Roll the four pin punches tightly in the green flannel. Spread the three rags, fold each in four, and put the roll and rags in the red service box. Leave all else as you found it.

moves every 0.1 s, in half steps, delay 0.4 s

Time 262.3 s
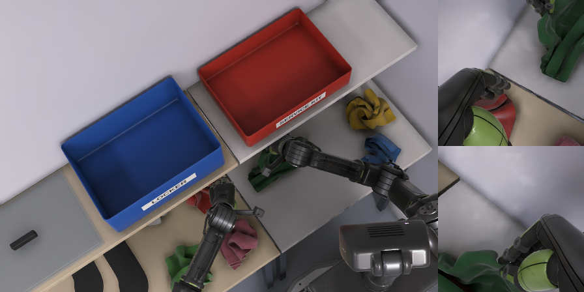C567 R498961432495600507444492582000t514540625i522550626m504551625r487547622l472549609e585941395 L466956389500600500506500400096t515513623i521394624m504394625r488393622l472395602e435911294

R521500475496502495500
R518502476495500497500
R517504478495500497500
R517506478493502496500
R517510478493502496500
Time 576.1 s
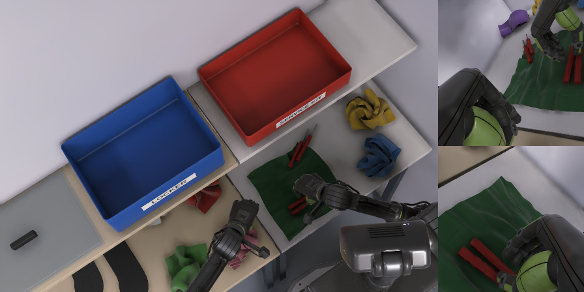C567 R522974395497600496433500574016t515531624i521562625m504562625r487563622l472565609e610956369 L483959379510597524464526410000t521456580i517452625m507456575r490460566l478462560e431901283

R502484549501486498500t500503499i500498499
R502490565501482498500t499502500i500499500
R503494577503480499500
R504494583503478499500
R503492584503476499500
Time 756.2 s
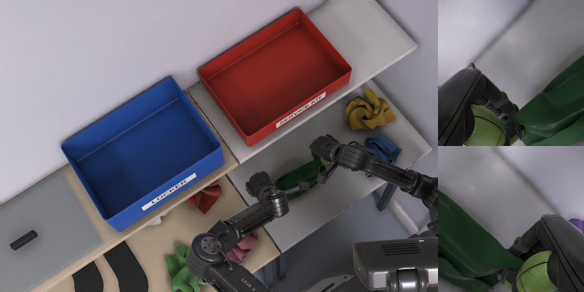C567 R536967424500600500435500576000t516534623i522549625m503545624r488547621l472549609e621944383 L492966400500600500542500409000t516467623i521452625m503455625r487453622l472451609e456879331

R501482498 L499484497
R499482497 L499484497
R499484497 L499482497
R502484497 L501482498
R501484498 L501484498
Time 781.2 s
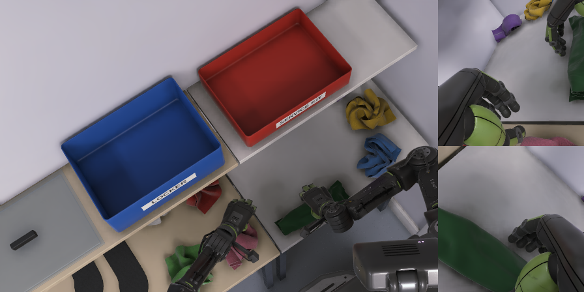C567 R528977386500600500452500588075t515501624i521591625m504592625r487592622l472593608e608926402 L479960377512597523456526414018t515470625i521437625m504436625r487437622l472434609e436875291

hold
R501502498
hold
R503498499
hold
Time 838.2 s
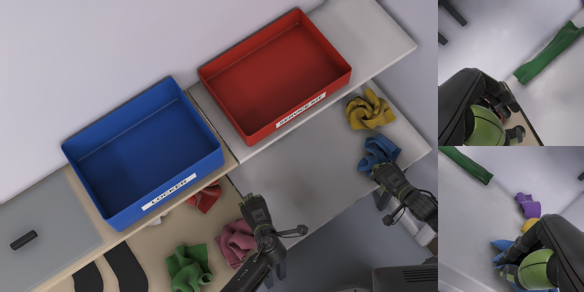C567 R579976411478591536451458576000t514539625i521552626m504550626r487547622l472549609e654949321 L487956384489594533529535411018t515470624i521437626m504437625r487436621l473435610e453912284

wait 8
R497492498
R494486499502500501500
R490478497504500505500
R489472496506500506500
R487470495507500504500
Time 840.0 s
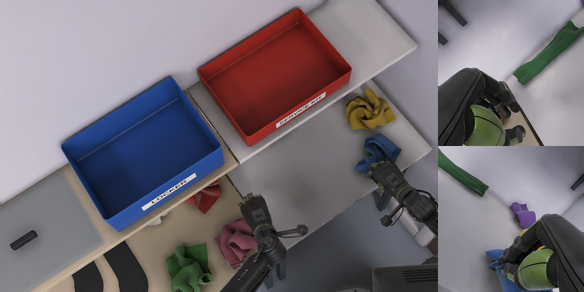C567 R575969410474588540452453574000t514542624i522549625m505551627r487547622l472549609e652950320 L487956384489594533529535411018t515470624i521437626m504437625r487436621l473435610e453912284

R466452490512500507500
R465450489511498509500
R463450488511498509500
R465450489512500507500e469510506
R465450489512500507500e478508515
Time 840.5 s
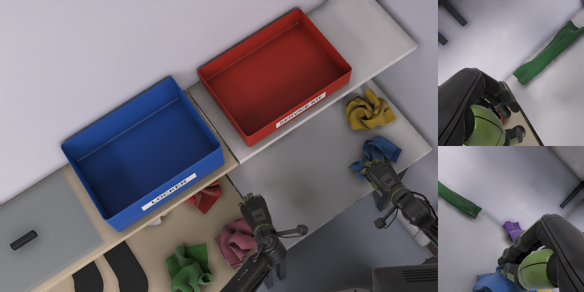C567 R569959409470583547455445570000t514542624i522549625m505551627r487547622l472549609e646953318 L487956384489594533529535411018t515470624i521437626m504437625r487436621l473435610e453912284

R465450489511500509500e486506522
R467450489511498509500e486504524 L501498498
R468448487511496509500e482506520
R470448488513494510500e482504520
R470446488513494510500e493502533
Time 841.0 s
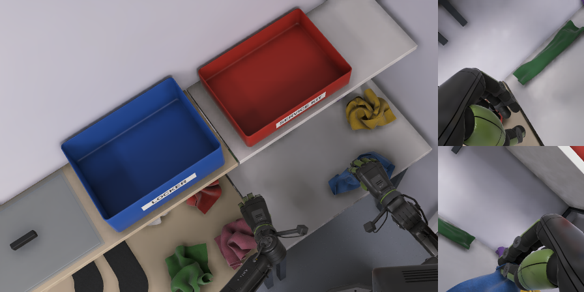C567 R557944407464574556459433562000t514542624i522549625m505551627r487547622l472549609e638956319 L487956384489594533529535411018t515470624i521437626m504437625r487436621l473435610e453912284

R472446489513494510500e494500536
R475448488513492510500e486502524
R481458489509492508500e484502516
R486468492509496505500e486502513
R491482495505498503500e493500508
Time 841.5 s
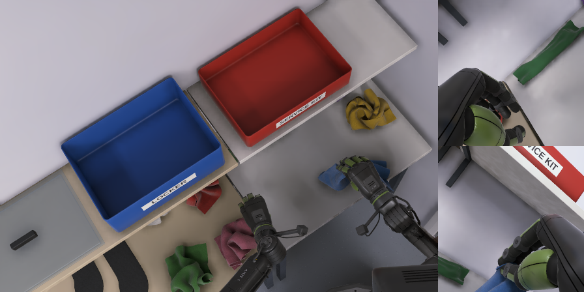C567 R548930404455564562463423553000t514542624i522549625m505551627r487547622l472549609e634957326 L487956384489594533529535411018t515470624i521437626m504437625r487436621l473435610e453912284

Re499500502
R503498499
hold
hold
hold
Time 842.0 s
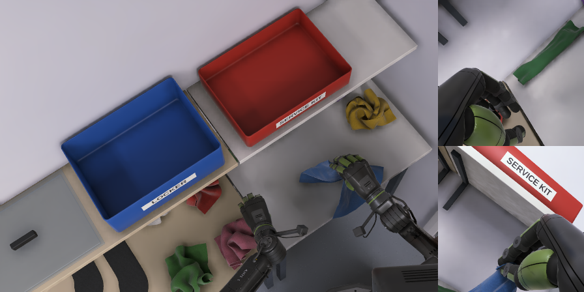C567 R543921402450558565465418545000t514542624i522549625m505551627r487547622l472549609e630958331 L487956384489594533529535411018t515470624i521437626m504437625r487436621l473435610e453912284

hold
hold
hold
hold
hold
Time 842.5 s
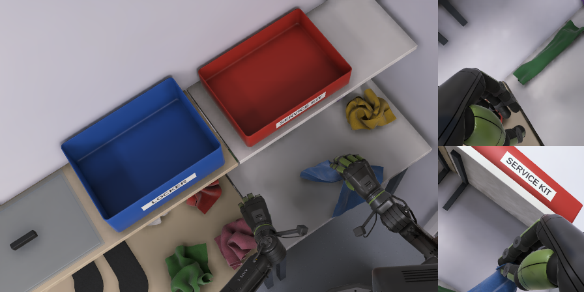C567 R543921402450558564465418545000t514542624i522549625m505551627r487547622l472549609e631958331 L487956384489594533529535411018t515470624i521437626m504437625r487436621l473435610e453912284

hold
hold
hold
hold
hold
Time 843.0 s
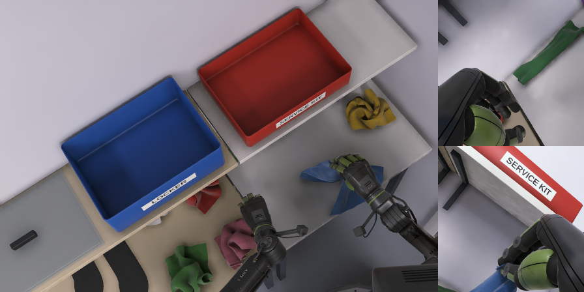C567 R543921402450558564465418545000t514542624i522549625m505551627r487547622l472549609e631958331 L487956384489594533529535411018t515470624i521437626m504437625r487436621l473435610e453912284

hold
hold
hold
hold
hold
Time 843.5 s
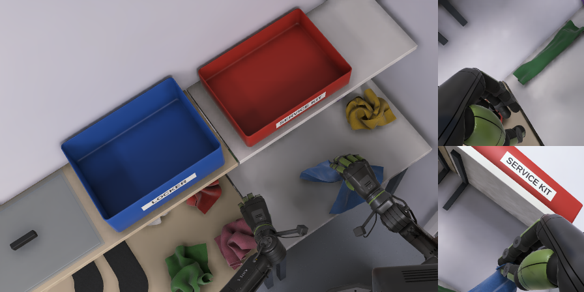C567 R543921402450558564465418545000t514542624i522549625m505551627r487547622l472549609e631958331 L487956384489594533529535411018t515470624i521437626m504437625r487436621l473435610e453912284

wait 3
L515500490504504500500t500509500i500491500m500490500r500491500l500491500
L530504483510510503500
L545510473514516503500t500508500m500492500l500492499
L559514464519520504500
L564516463521520503500
L563516464521520503500e512532466
L564518467521520503500e515532469
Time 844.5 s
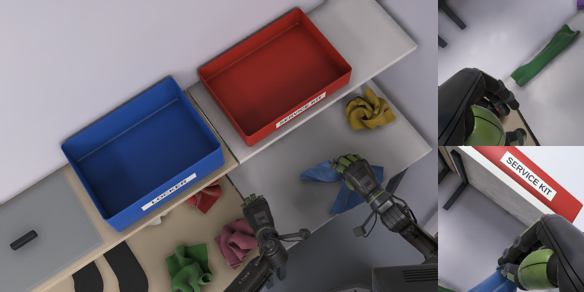C567 R543921402450558564465418546000t514542624i522549625m505551627r487547622l472549609e631958331 L489956382490593535527537411026t515473624i521433626m504432625r487432621l473430610e453914282

L565520470521520503500e520538472
L569524475521520503500e528544474
L570526477522518501500e532544479
L569528479521516500500
L568528481521516500500
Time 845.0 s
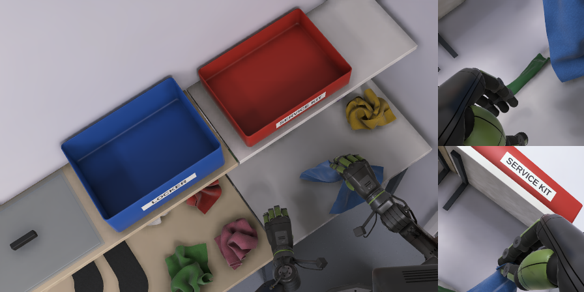C567 R543921402450557564465418545000t514542624i522549625m505551627r487547622l472549609e631958331 L507961373496584555508555417036t515479624i521428626m504427625r487427621l473425609e456923273

L557522484519514499500
L541514488512510500500
L521506496
L507502499503502499500
hold
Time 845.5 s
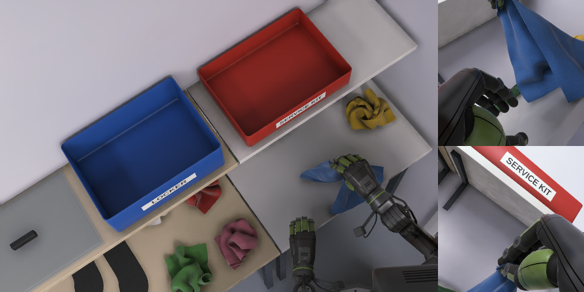C567 R543921402450558564465418545000t514542624i522549625m505551627r487547622l472549609e631958331 L526968368506571570494570429036t515479624i521428626m504427625r487427621l473425609e465935267

L498498499500500500500
hold
hold
hold
hold
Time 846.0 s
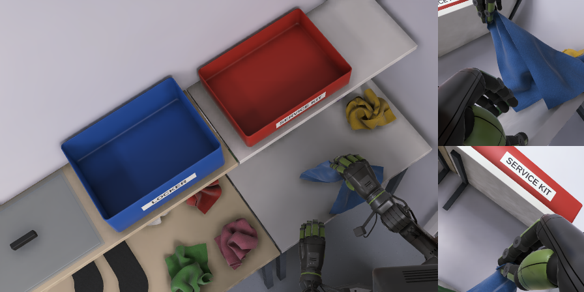C567 R543921402450558564465418545000t514542624i522549625m505551627r487547622l472549609e631958331 L532970366510567574492574434036t515479624i521428626m504427625r487427621l473425609e469938266

L499498502
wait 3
R501494498 L499496502497502494500
R501490498502500501500 L497494505493504487500
R500484500 L492490509489506482500
R500480500503500502500 L491488511488508477500
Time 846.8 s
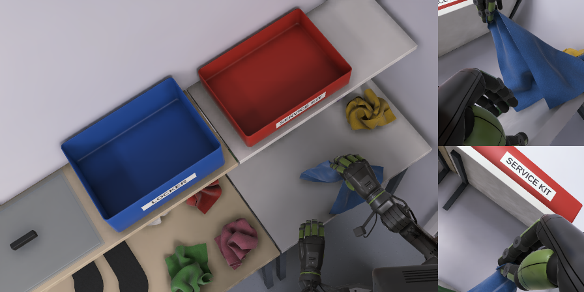C567 R543921402450557564465418545000t514542624i522549625m505551627r487547622l472549609e631958331 L532970367509567574491574434036t515479624i521428626m504427625r487427621l473425609e468938266

R501478498503500502500 L491488511485508473500
R501480498503500502500 L491488511485510473500e478476511
R501478498503500504500 L491486511487510474500e479474513
R501478498503500504500 L491490511484508475500
R501478498503500502500 L491490511484508475500
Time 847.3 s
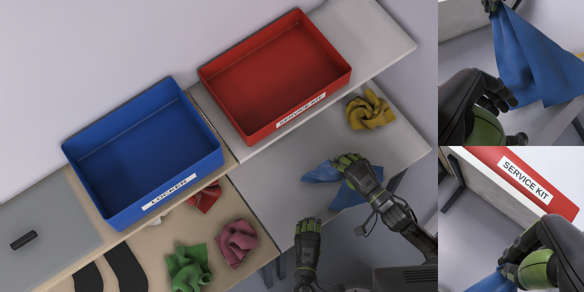C567 R543918402449556565466417544000t514542624i522549625m505551627r487547622l472549609e630958332 L531968368522570568498570429036t515479624i521428626m504427625r487427621l473425609e466935267

R500482500503500502500 L493488512487510474500
R500486500 L493490512487510474500
R500490500 L491490511486508476500
L494492506490506485500
hold
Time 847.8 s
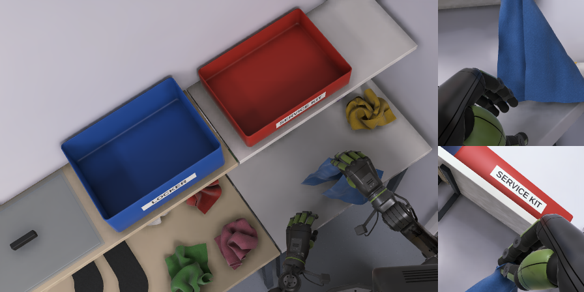C567 R543913402448553567467415542000t514542624i522549625m505551627r487547622l472549609e628958335 L529966371545571555508558419036t515479624i521428626m504427625r487427621l473425609e460929270

hold
hold
hold
hold
L504498497
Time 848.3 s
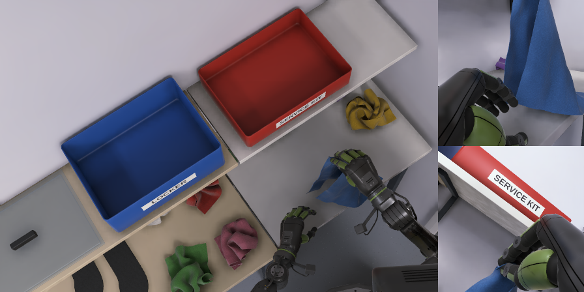C567 R543911403448552567468415541000t514542624i522549625m505551627r487547622l472549609e627958336 L528964373560567545511548413036t515479624i521428626m504427625r487427621l473425609e458926272

hold
hold
hold
hold
hold
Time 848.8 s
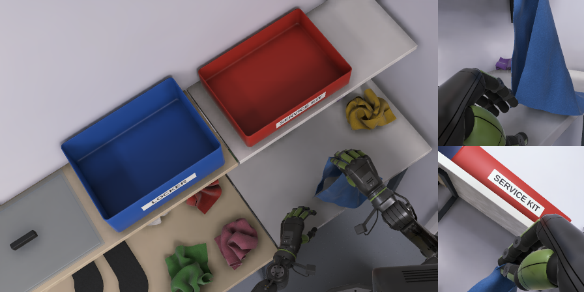C567 R543911402448552567468415541000t514542624i522549625m505551627r487547622l472549609e627958336 L528964373559567545511548413036t515479624i521428626m504427625r487427621l473425609e458926272

L501500503499494497500t500494500i500506500m500505500r500505500l500505500
L501502507498488492500l500506500
L500502512493482487500m500505500r500505500
L500502516490476485500t500496499i500503499m500502499r500503500l500503500
L502502517490474485500t501488497i499507498m500504499e512514516
L499502518491474483500t500497499i500503499m500501499e515516515
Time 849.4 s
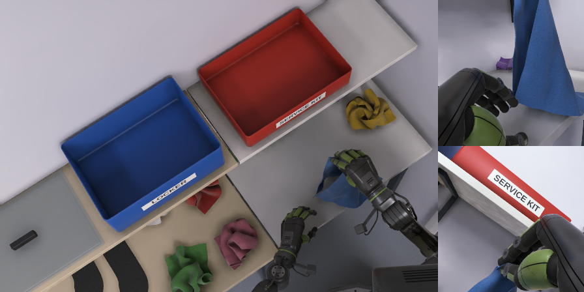C567 R543911402448552567468415541000t514542624i522549625m505551627r487547622l472549609e627958336 L528964373559567545512548413036t515479624i521428626m504427625r487427621l473425609e459927272

L499502518491474483500t501492498i500505499m500503499e518518512
L499502518490474485500t500506502i500496501m500500501e520520513
L500504516490474485500i500496501e522520514
L500504516491474483500m500499501e523520515
L499502518491474483500
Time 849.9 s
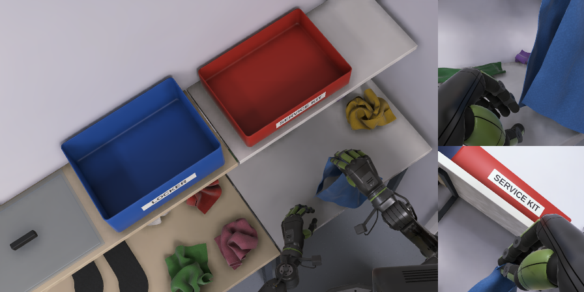C567 R543911403448552567468415541000t514542624i522549625m505551627r487547622l472549609e627958336 L528965378558562553537537415015t515466623i521438624m504435625r487434621l472432609e462931274

L501502519491474483500
L502502517492474486500
L500502516490474485500
L500502516491474483500
L499502518493474484500e528516523
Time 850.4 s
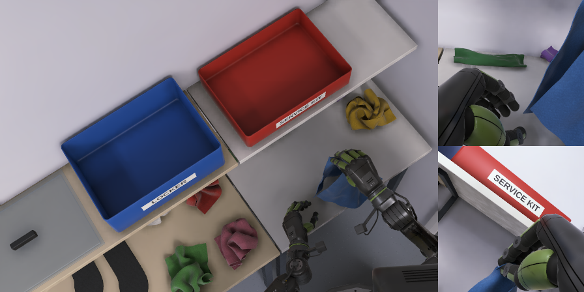C567 R543911402448552567468415541000t514542624i522549625m505551627r487547622l472549609e627958336 L528966383554559560560523423022t515472624i521435625m504434625r487434621l472432609e468936278

L501502514492480489500
R501498498 L501498510493486492500
hold
hold
hold
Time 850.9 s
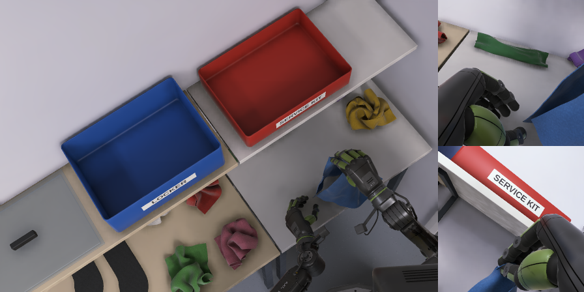C567 R543911403448552567468415541000t514542624i522549625m505551627r487547622l472549609e627958336 L527967389547557568579507440023t515472624i521434625m504434625r487434621l472432609e477942283

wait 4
L498498499
hold
hold
L500498500
hold
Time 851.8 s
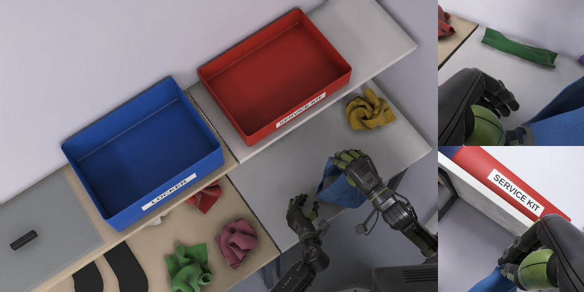C567 R543911403447552567468415541000t514542624i522549625m505551627r487547622l472549609e627958336 L527967391544557569585500447023t515472624i521434625m504434625r487434621l472432609e479943285

hold
L502494501
L501492503
L501492507500498500500
L503492511
L505494512
L505496512
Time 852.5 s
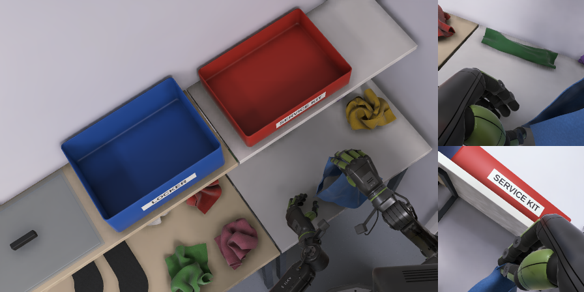C567 R543911403448552567468415541000t514542624i522549625m505551627r487547622l472549609e627958336 L527967391544557569585500447023t515472624i521434625m504434625r487434621l472432609e479943286

L507496513
L507498513
L508498511
L508498511
L507498508
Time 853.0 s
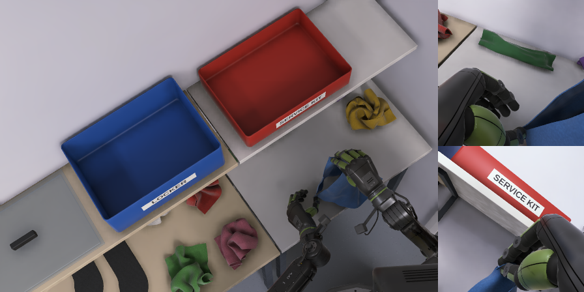C567 R543911403448552567468415541000t514542624i522549625m505551627r487547622l472549609e627958336 L528966394543557570585500447023t515472624i521434625m504434625r487434621l472432609e480943288

L506500506
hold
L500498500
hold
hold
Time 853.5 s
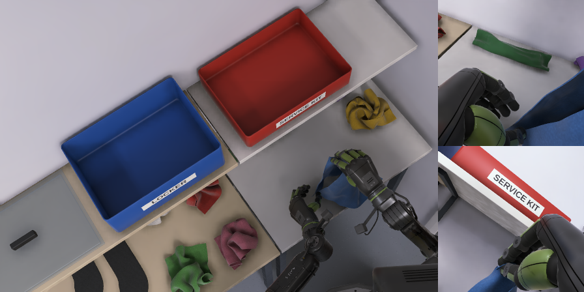C567 R543911403448552567468415541000t514542624i522549625m505551627r487547622l472549609e627958336 L529966398543557570585500447023t515472624i521434625m504434625r487434621l472432609e483943292

hold
hold
L503504495501502498500
L507510492
hold
L502500497
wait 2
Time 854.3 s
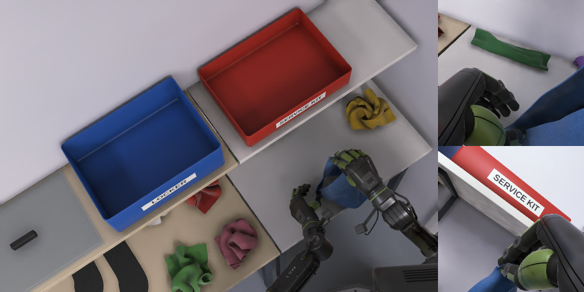C567 R543911403447552567468415541000t514542624i522549625m505551627r487547622l472549609e627958336 L530966398544557569585500447023t515472624i521434625m504434625r487434621l472432609e483943292

Lt500494500i500504500m500505500r500505500l500504500
L502498497
L505498496i500505500m500505500r500505500l500504500
L505496496t500495500i500505500m500505500r500505500l500504500
L505496496499500502500t499496500i500505500m500505500r500505500l500504500e497496505
Lt499495500i500505500m500505500r500505500l500504500
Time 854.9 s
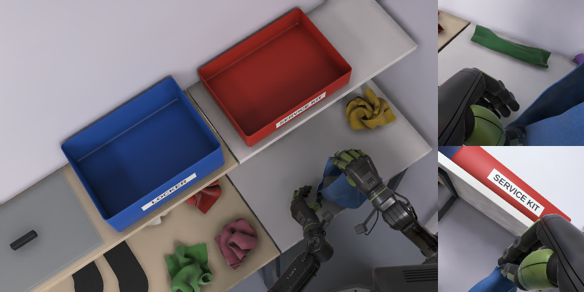C567 R543911403447552567468415541000t514542624i522549625m505551627r487547622l472549609e627958336 L531968398544557569585500447018t515469625i521436625m504437625r487436622l472434609e484944291

Lt500495500i500505500m500506500r500505500l500504500
Lt500495500i500505500m500506500r500505500l500504500
Lt500495500i500505500m500506500r500505500l500504500
Lt500493499i500506499m500506499r500505500l500504500
Lt500493499i500507498m500506499r500505500l500504500
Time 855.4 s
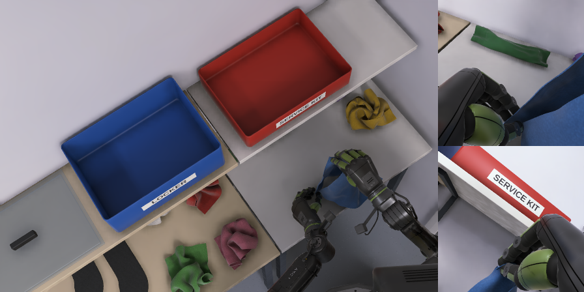C567 R543911403447552567468415541000t514542624i522549625m505551627r487547622l472549609e627958336 L532967397544558569585500447003t515462625i521443625m504444626r487444622l472440609e484944292

Lt501492497i500506498m501504498r500504500l501507500
Lt502480493i499512496m501507496
Lt503470486i498517493m501510494
Lt503466484i497519492m501510494
Li497518492m502510495
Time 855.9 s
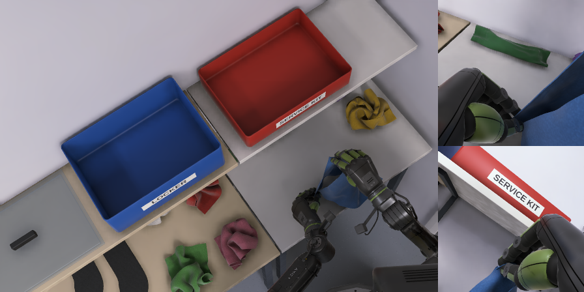C567 R543911403447552567468415541000t514542624i522549625m505551627r487547622l472549609e627958336 L532967397544558569585500447000t515461626i521446626m503449627r487450622l472445609e484944292

Lt504472486
Lt503474487
hold
hold
hold
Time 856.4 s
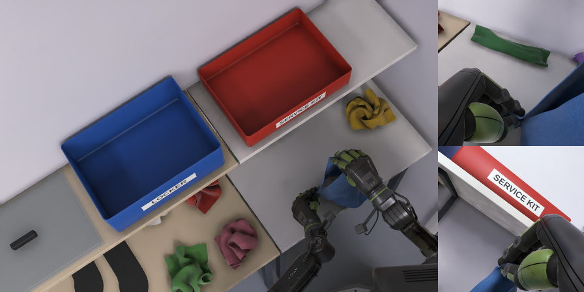C567 R543911403447552567468415541000t514542624i522549625m505551627r487547622l472549609e627958336 L532967397544558569585500447000t515455624i525447626m504453624r487453622l473451609e484944292

hold
hold
hold
hold
hold
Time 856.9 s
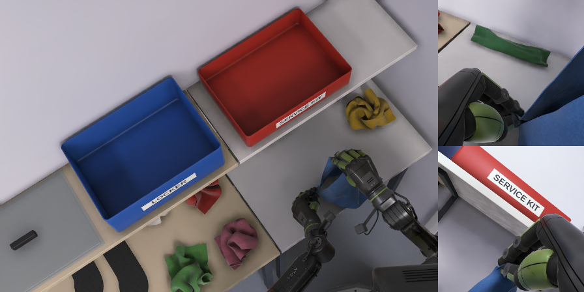C567 R543911403447552567468415541000t514542624i522549625m505551627r487547622l472549609e627958336 L532967397544558569585500447000t515454624i524447626m505452625r487453622l473451609e483944292

hold
hold
R501492498 L501494498
R501480498e500482500 L501480498e501482498
R501464498e502464497 L499462497e501464498
R499454497e501456498 L499454497e500456500
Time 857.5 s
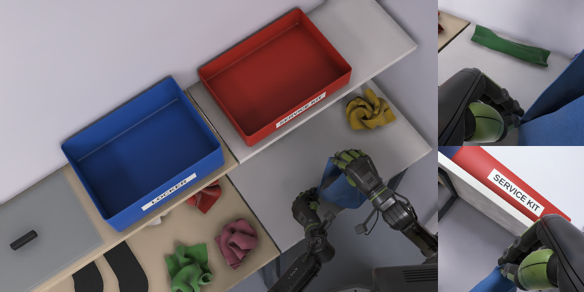C567 R543911403447552567468415541000t514542624i522549625m505551627r487547622l472549609e627958336 L532967397544558569585500447000t515454624i524447626m505452625r487453622l473451609e483944292

R499456497e500458500 L499458497e500458500
R499464497e503464495 L501466498e500464500
R501480498e503480495 L501482498e501480498
Re502496497 Le500496500
hold
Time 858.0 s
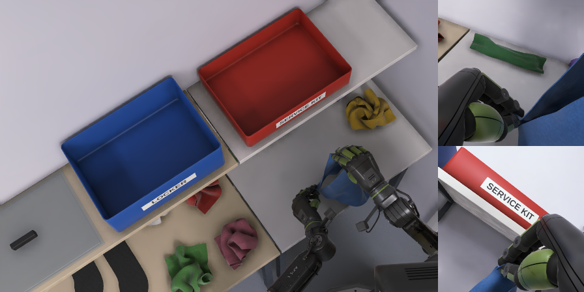C567 R543904403447552567468415541000t514542624i522549625m505551627r487547622l472549609e626952336 L532961397544558569585500447000t515454624i524447626m505452625r487453622l473451609e483937291

hold
hold
hold
hold
R501502498 L492490493499502506500
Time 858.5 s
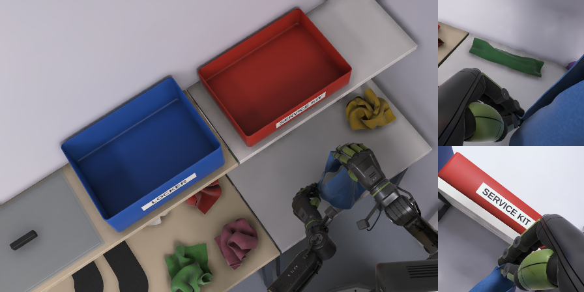C567 R543900403448552567468415541000t514542624i522549625m505551627r487547622l472549609e627947336 L532957397544558569585500447000t515454623i524447627m505452625r487453622l473451609e484933291

R504506500497500498500 L482484488498506512500
R508508502496500495500 L473478483496510519500
R509510505494498494500 L466472479495512525500
R510514503494498494500 L464470478496514528500e450462495
R511512504494498494500 L464470478496514528500
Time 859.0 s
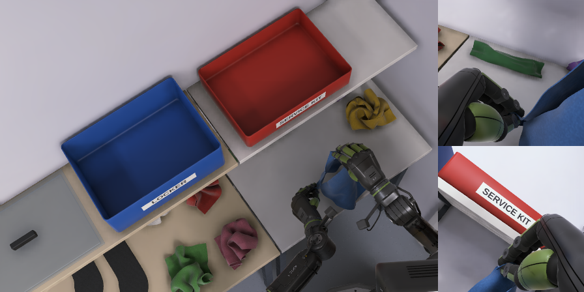C567 R543900403448553567468415542000t514542624i522549625m505551627r487547622l472549609e627947335 L530955396543559568584502446000t515454623i524447627m505452625r487453622l473451609e483932291

R511512504496498495500 L466468479494512527500
R511512504495500497500 L469466478496512528500
R510514506493500496500 L473464478498510529500
R509512505494498494500 L477464480498508529500
R509512505496498495500 L480462482500508530500e476468505
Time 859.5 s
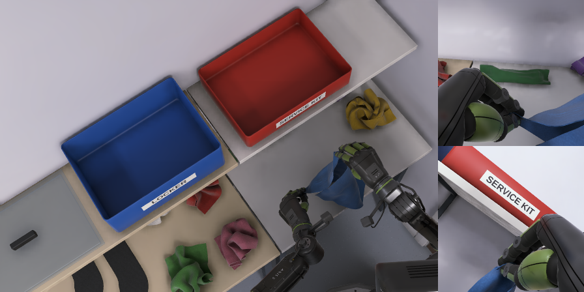C567 R546904404449559563463419546000t514542624i522549625m505551627r487547622l472549609e631945338 L521949391535571561575519436000t515454623i524446627m505452625r487453622l473451609e471924290

R511514504496500495500 L485460482499506531500e477468508
R510514503496500495500 L486460483500506532500e482472508
R510514503496498495500 L486460483501504531500
R508514502494498494500 L486460483502502529500
R508514502494500494500 L490458485502502529500
